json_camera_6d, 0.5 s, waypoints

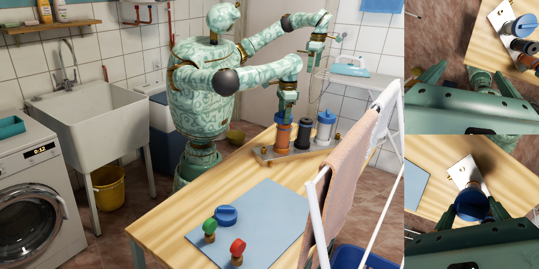R 331 -73 1179, 1 88 47, -2 -47 88, 73. L 525 -319 1364, 1 88 47, -58 39 -72, 110. Base. Camera 1539, -1 -88 -47
{"right": {"position": [0.331, -0.073, 1.179], "rotation": [-1.000, 0.020, -0.016, -0.024, -0.471, 0.882], "gripper": 0.073}, "left": {"position": [0.525, -0.319, 1.364], "rotation": [0.818, 0.265, -0.511, -0.575, 0.393, -0.718], "gripper": 0.110}, "base": [0.000, 0.000, 0.000]}

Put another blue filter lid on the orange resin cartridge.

{"right": {"position": [0.341, -0.048, 1.196], "rotation": [-1.000, 0.007, 0.006, 0.002, -0.481, 0.877], "gripper": 0.063}, "left": {"position": [0.525, -0.319, 1.364], "rotation": [0.818, 0.265, -0.510, -0.575, 0.392, -0.718], "gripper": 0.110}, "base": [0.000, 0.000, 0.000]}
